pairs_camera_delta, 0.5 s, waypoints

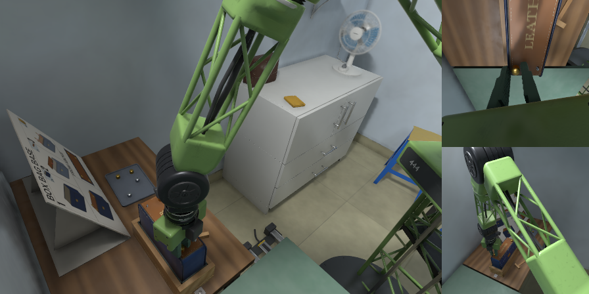R -91 236 629, -10 78 62, 57 -47 68, 21. Base. Camera 730, 9 -78 -62

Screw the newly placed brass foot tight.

position x=+0 y=+0 z=+0 rotation rx=+3.3 ry=-27.0 rz=-21.6 grip=-21 | base forward=+0 left=+0 turn_left=+0.0
